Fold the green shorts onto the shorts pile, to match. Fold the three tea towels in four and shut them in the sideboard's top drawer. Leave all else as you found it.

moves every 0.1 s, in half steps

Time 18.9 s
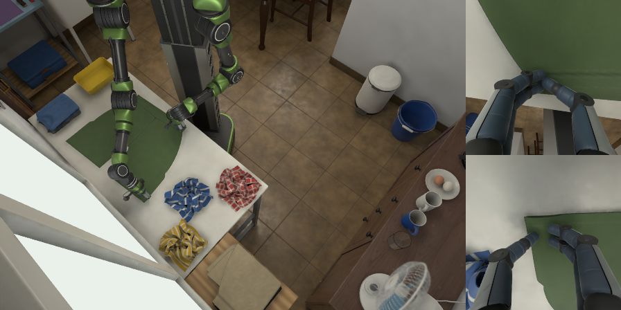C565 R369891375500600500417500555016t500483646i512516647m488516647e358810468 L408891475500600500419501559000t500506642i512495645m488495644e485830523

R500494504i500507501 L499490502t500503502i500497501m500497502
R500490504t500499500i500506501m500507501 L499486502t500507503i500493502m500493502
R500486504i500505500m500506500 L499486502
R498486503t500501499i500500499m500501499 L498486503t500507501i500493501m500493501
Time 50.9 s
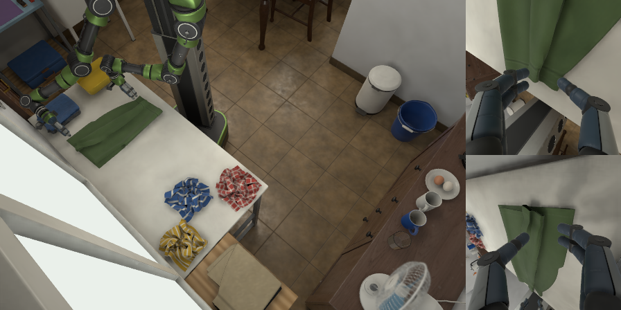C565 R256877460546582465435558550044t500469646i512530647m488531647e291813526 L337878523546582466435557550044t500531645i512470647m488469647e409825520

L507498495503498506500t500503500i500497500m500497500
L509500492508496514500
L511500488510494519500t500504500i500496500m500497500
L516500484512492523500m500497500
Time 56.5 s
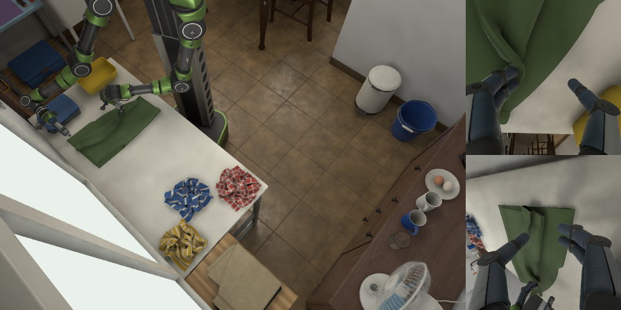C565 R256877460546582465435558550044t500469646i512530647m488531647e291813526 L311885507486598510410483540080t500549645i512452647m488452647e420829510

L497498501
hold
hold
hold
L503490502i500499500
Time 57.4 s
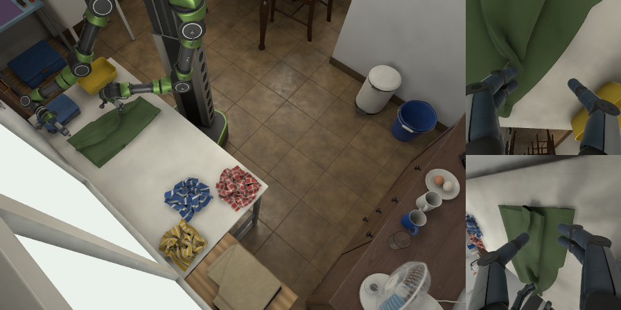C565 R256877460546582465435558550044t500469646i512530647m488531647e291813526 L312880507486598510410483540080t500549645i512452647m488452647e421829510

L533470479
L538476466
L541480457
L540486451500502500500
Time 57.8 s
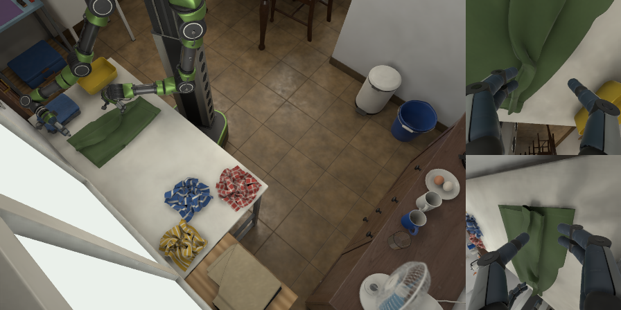C565 R256877460546582465435558550044t500469646i512530647m488531647e291813526 L318876501486598511410483540080t500549645i512452647m488452647e425830509

L532490449t500499500
L519498446499506502500i500501500m500501500
L506502441501508503500i500500499
L496508438500510504500t500496500i500503500m500503500
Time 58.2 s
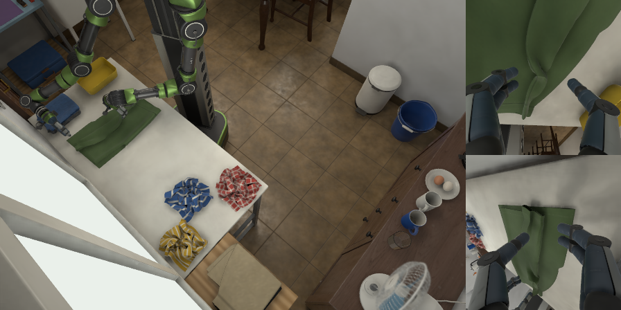C565 R256877460546582465435558550044t500469646i512530647m488531647e291813526 L321875492485598511412482543078t500548645i512453646m488452647e427830508

L490512437500510504500t500498500
L487520446500508504500t500495500i500504500m500504500
L484526459501508503500t500499500i500502500
L484542475t500496500i500503500m500503500
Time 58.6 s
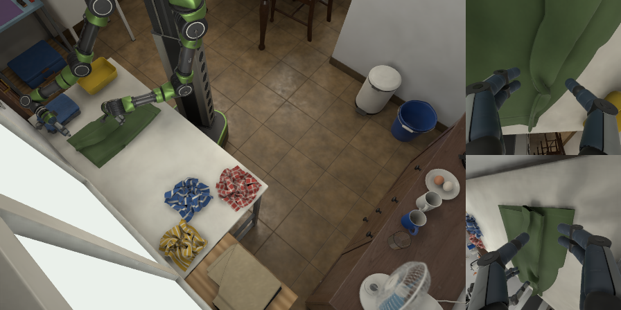C565 R256877460546582465435557550044t500469646i512530647m488531647e291813526 L318879483484598512414480548071t500544645i512456646m488456647e422829504

L483552486t500499500i500501500m500501500
L481548496t500500501
L476532505t500501500
L470516515
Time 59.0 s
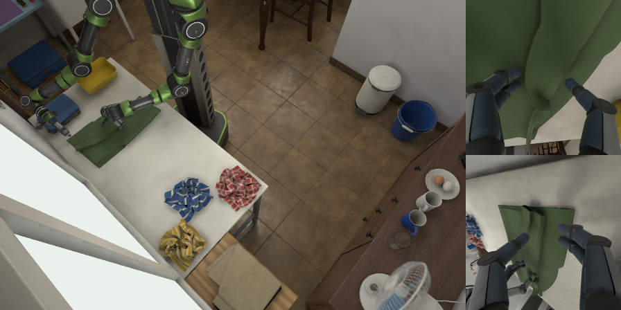C565 R256877460546582465435558550044t500469646i512530647m488531647e291813526 L314887482484598513415480548070t500544646i512457647m488457647e418827502

L465506521
L465502524
L471500523
L482498515
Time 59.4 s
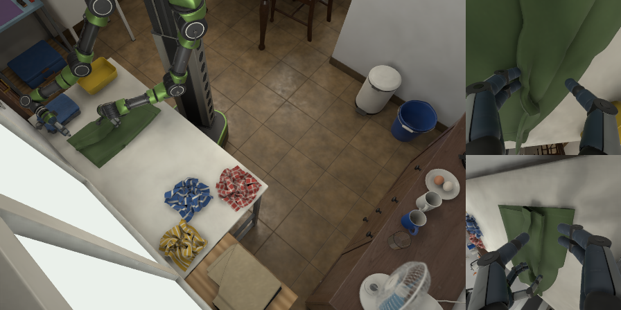C565 R256877460546582465435558550044t500469646i512530647m488531647e291813526 L309887486484598513415480548070t500544646i512457647m488457647e414826501

hold
hold
hold
hold
hold
L502498501
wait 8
Lt500499500i500501500
L504498500t500494500i500504500m500504500
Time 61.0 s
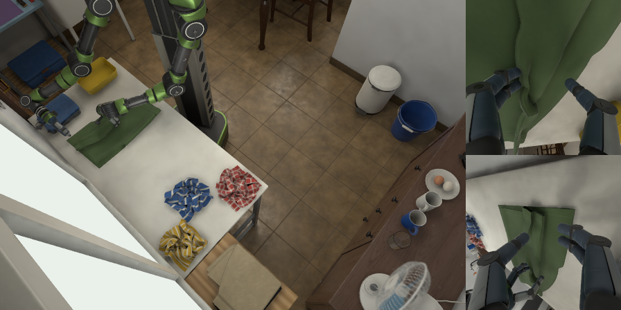C565 R256877460546582465435558550044t500469646i512530647m488531647e291813526 L308887486484598513415480548070t500544645i512457647m488457647e413825501

L505500499t500497500m500503500
L507500500t500495500i500505500m500505500
L507500500t500496500i500505500m500505500
L507500500t500495500i500505500m500505500
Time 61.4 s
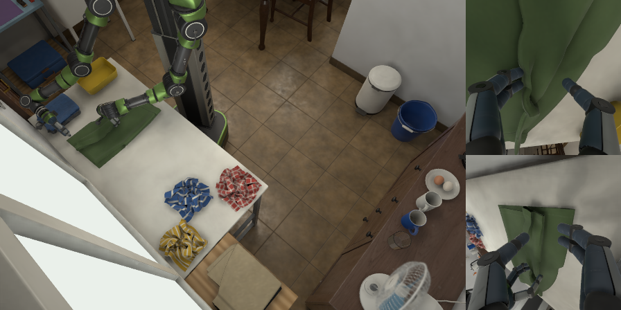C565 R256877460546582465435558550044t500469646i512530647m488531647e291813526 L309887486484598513415480548060t500539646i512462647m488461647e413826501

Lt500496500i500505500m500505500
L505500499t500495500i500505500m500505500
L507500500t500496500i500505500m500505500
L508500498t500495500i500505500m500505500
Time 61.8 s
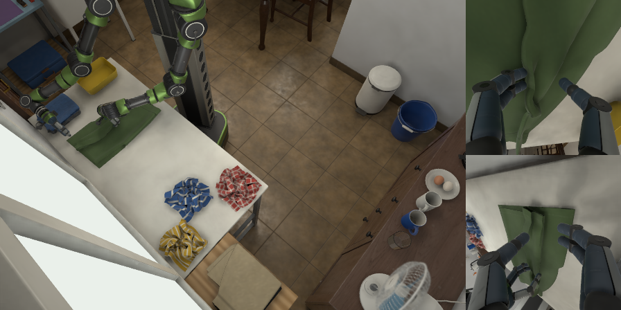C565 R256877460546582465435558550044t500469646i512530647m488531647e291813526 L309888486484598513415480548049t500533646i512467647m488466647e414826502

Lt500496500i500505500m500505500
L507500500t500494499i500504499m500504499
Lt500486496i500511498m500511498
L507500500t500495500i500505500m500505500
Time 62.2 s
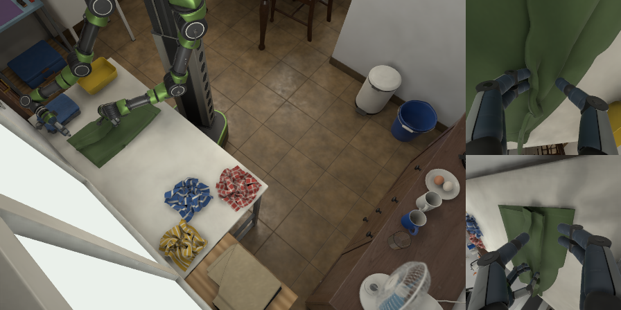C565 R256877460546582465435558550044t500469646i512530647m488531647e291813526 L310888485484598513415480548036t500526644i512473646m488473646e414826502

Li500504501m500504501
L505500499t500497500i500503500m500503500
L505500499t500485495i500512497m500512497
L507500500t500475489i500519493m500519493
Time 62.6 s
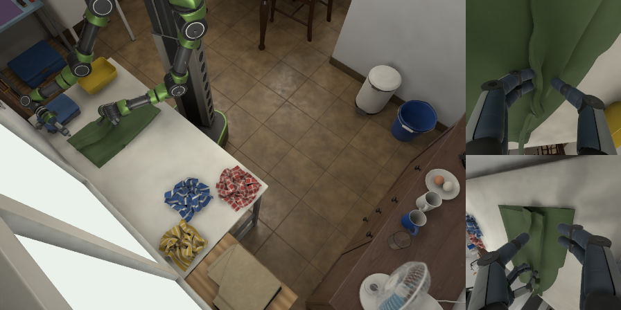C565 R256877460546582465435558550044t500469646i512530647m488531647e291813526 L311888485484598513415480548022t500518644i512480646m488479646e415826502

L507498500t500478490i500518493m500518493
L507498500t500486494i500513496m500513496
L505498499t500493498
L505500499t500492498i500509498m500509498
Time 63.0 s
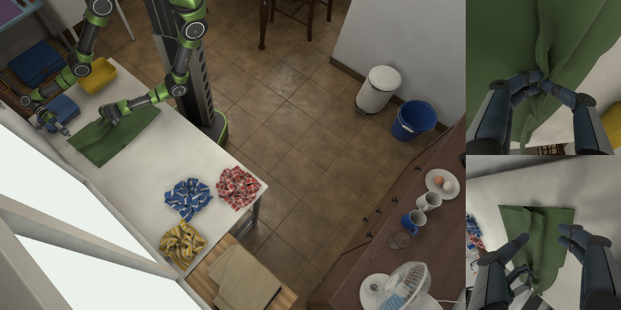C565 R256877460546582465435558550044t500469646i512530647m488531647e291813526 L311888485484598513415480548000t500504638i512492642m488491642e415826502

L505500499t500490497i500510497m500510497
L505500499t500489495i500511496m500511496
L507500500501498503500t500488494i500513495m500512495
L507500500t500487494m500513495
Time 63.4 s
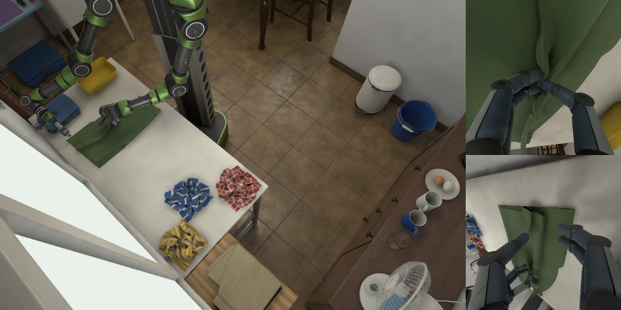C565 R256877460546582465435558550044t500469646i512530647m488531647e291813526 L312888484483598513415479548000t500503640i512492644m488491644e416827502

L508500498
Li500513494m500514494
Lt500486493i500514494
Lt500486492i500515493
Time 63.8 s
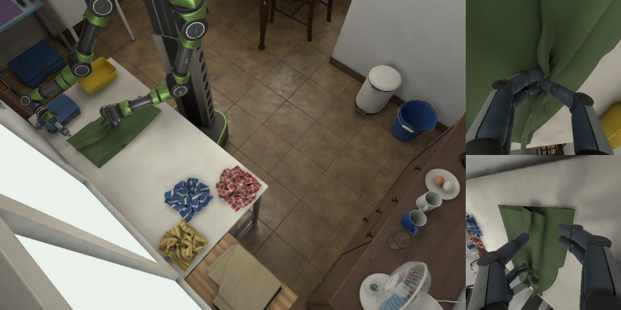C565 R256877460546582465435558550044t500469646i512530647m488531647e291813526 L313889484482598513415478547000t500503641i512492644m488491644e417827502

Lm500515493
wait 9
L503494502498502499500
L503486502496502495500
L501478503494504494500
L501470503493504492500
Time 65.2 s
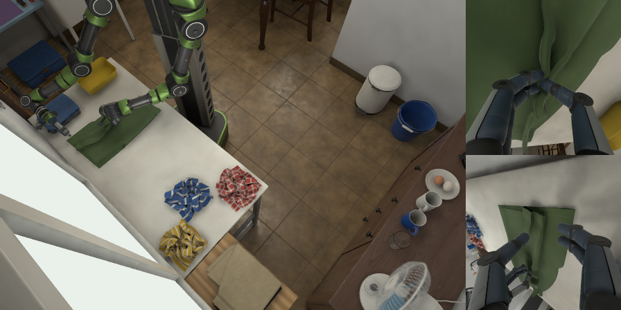C565 R256877460546582465435558550044t500469646i512530647m488531647e291813526 L313887484485598511415482549000t500503641i512492644m488491644e416827502

L500466504492506491500
L497460505491506488500
L496460507491506488500
L496460507491506488500
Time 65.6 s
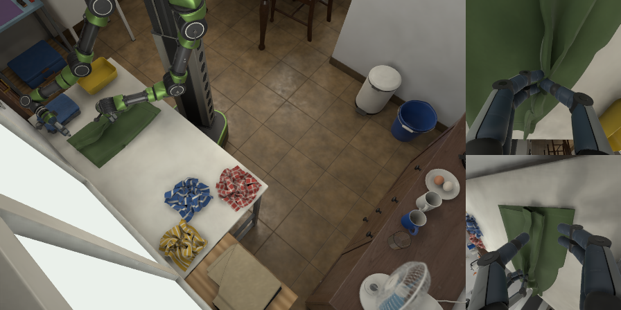C565 R256877460546582465435558550044t500469646i512530647m488531647e291813526 L312880485492599506416490553000t500503641i512492644m488491644e413826502

L495462509489506487500
L491462511489504487500
L488462514489504487500
L485464514489504487500
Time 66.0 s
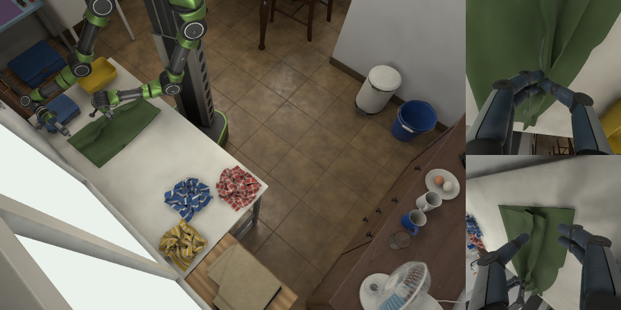C565 R256877460546582465435558550044t500469646i512530647m488531647e292813526 L310875486500600500417499555000t500503641i512493644m488492644e409824502

L484466516491504488500
L484470516493502489500
L488474514493502492500
L491482511495502493500
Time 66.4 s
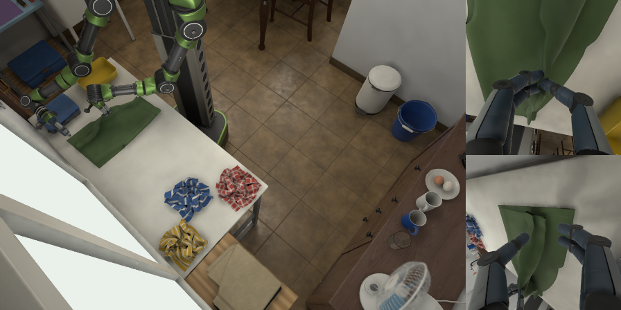C565 R256877460546582465435558550044t500469646i512530647m488531647e292813526 L308870488506600496418507556000t500503641i512493644m488492644e403821503

L496488507
hold
L501496503
hold
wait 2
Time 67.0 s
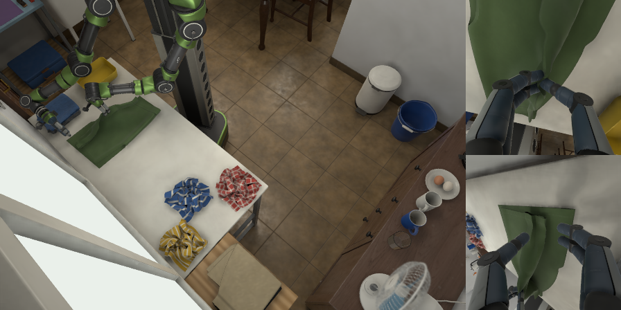C565 R256877460546582465435558550044t500469646i512530647m488531647e292813526 L307869489507600495418509557000t500503641i512493644m488492644e401820503

hold
L497498505498500499500
L492498509497500498500
L484498516496500495500
L477498519494500494500
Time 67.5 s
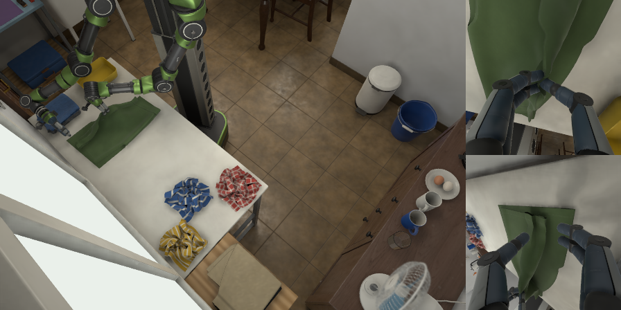C565 R256877460546582465435558550044t500469646i512530647m488531647e292813526 L305869490508599494418511557000t500503641i512493644m488491644e399819503

L473498524492502493500
L472498525493502492500
L474502525493502492500
L475504523493502492500
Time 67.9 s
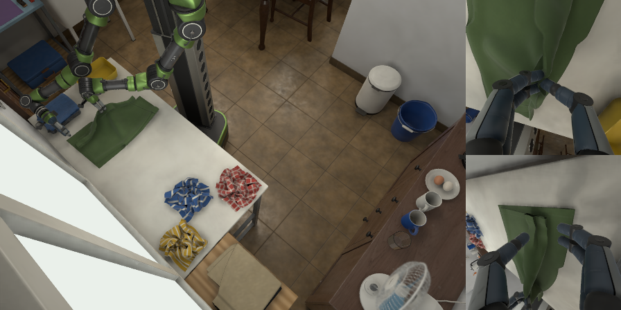C565 R256877460546582465435558550044t500469646i512530647m488531647e292813526 L301869494513599490419517557000t500503641i512493644m488491644e393815505

L479514520493502492500
L482524520492502491500
L483534518492502491500
L487540515492502491500
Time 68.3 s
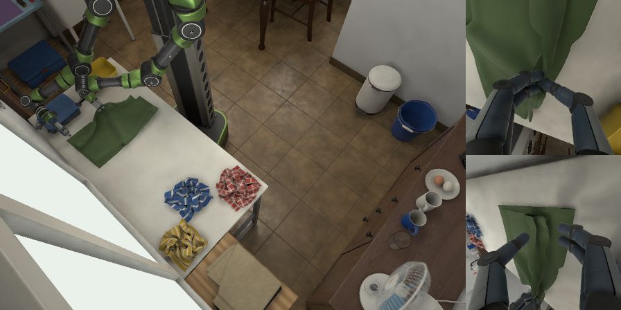C565 R256877460546582465435557550044t500469646i512530647m488531647e292813526 L297873496519597485421524557000t500503641i512493644m488491644e386810506

L488540514493502492500
L490540513495500493500
L491538511494500494500
L494538510496500495500
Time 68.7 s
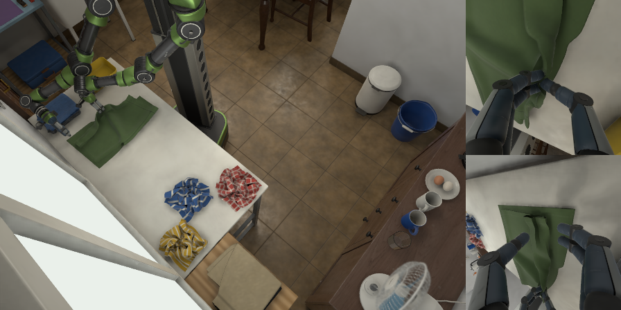C565 R256877460546582465435558550044t500469646i512530647m488531647e292813526 L295880498524595482423530556000t500503641i512493644m488491644e380804508

L495536509496500495500
L497534505496500495500
L498526503
L501520503
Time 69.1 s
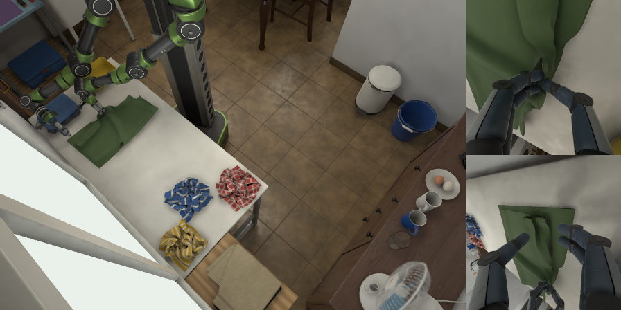C565 R256877460546582465435558550044t500469646i512530647m488531647e292813526 L293886499527594479424534556000t500503641i512493644m488491644e373796508

L503510502498500499500
hold
hold
hold
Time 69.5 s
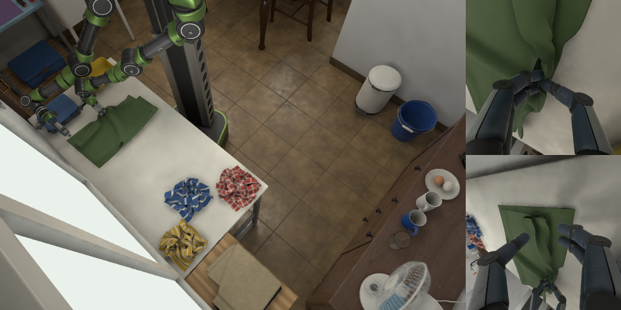C565 R256877460546582465435558550044t500469646i512530647m488531647e292813526 L293888499528594479424535555000t500503641i512493644m488492644e369792508

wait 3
Lt500489494i500511495m500512495
Lt500503500i500499499m500500499
Lt500520504i500485502m500486502
Lt500525505i500480502m500481502
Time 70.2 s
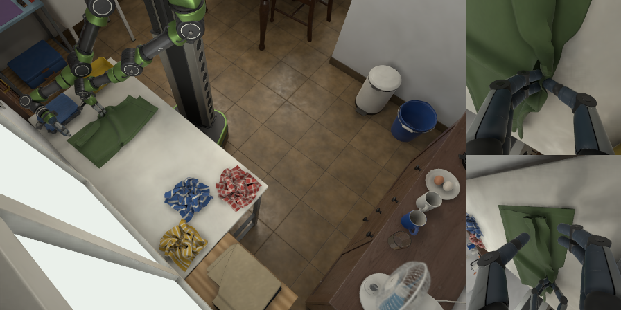C565 R256877460546582465435558550044t500469646i512530647m488531647e292813526 L293888499527594479424535555010t500513643i512486645m488486645e369792508

Lt500523504i500481502m500482502
Lt500512502i500489501
Lt500504500i500496500m500496500
hold
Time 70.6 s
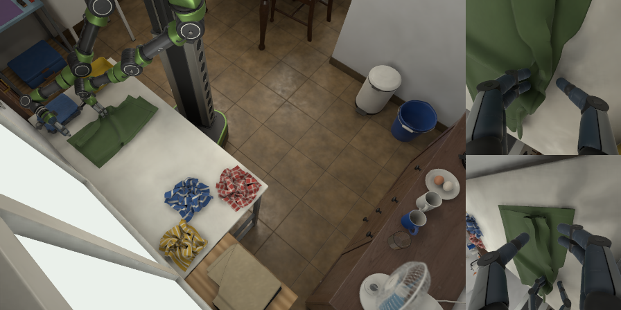C565 R256877460546582465435558550044t500469646i512530647m488531647e292813526 L293888499527594479424535555040t500529645i512472647m488472646e369792508

L506492501501500503500m500499500
L508484498504500505500
L516474496507500508500t500502500i500498500m500498500
L523460492511500513500
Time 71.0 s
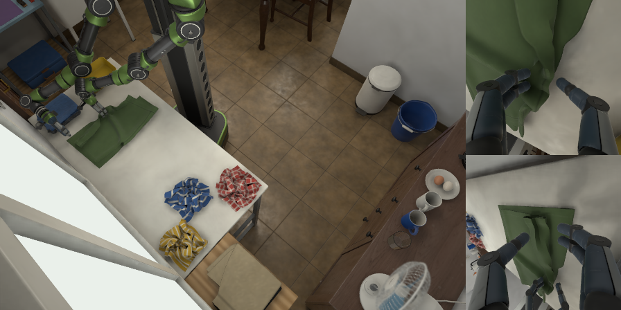C565 R256877460546582465435558550044t500469646i512530647m488531647e292813526 L294886499524595481423531556042t500530645i512471646m488471646e375799508

L530454492513500514500t500502500i500497500m500498500
L534448489513500517500i500498500
L540450491513500514500t500502500i500498500m500498500
L548452497511500513500
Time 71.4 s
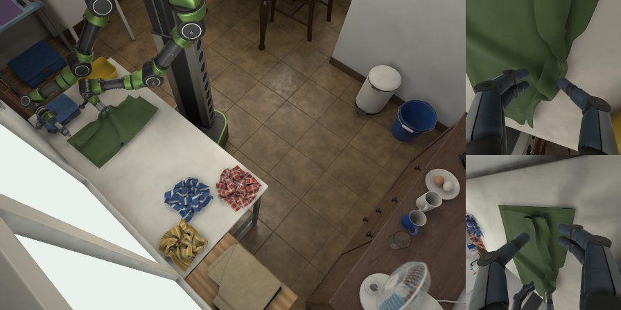C565 R256877460546582465435558550044t500469646i512530647m488531647e292813526 L299878497515598488421519558046t500532645i512469646m488469646e389812506

L555454504508500509500t500502500m500498500
L562458508507500508500i500499500
L565462515507500508500i500498500m500498500
L564470521507500508500t500501500
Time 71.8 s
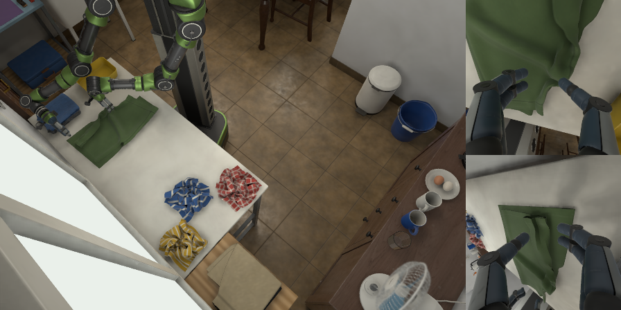C565 R256877460546582465435558550044t500469646i512530647m488531647e292813526 L309871499509599492420512559048t500533645i512468646m488468646e401821507

L558478527507502508500i500499500
L554484531508502507500
L551490536506504506500
L549492540506504506500
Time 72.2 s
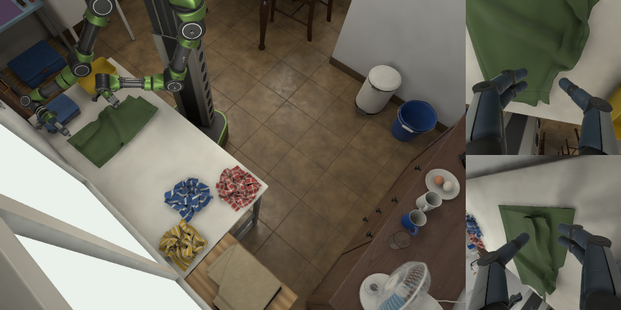C565 R256877460546582465435558550044t500469646i512530647m488531647e291813526 L317868504505600496420506560049t500534645i512467646m488467646e412826509

L551494543504504505500
L550494545504504505500
L549496547504504505500
L546498549504504505500
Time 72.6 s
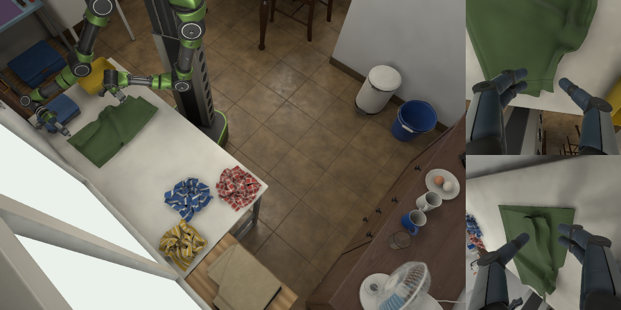C565 R256877460546582465435558550044t500469646i512530647m488531647e291813526 L325868512502600498422502562049t500534645i512467646m488467646e421829511

L539498545504504505500
L532498537
L522498526
L513500514502500501500
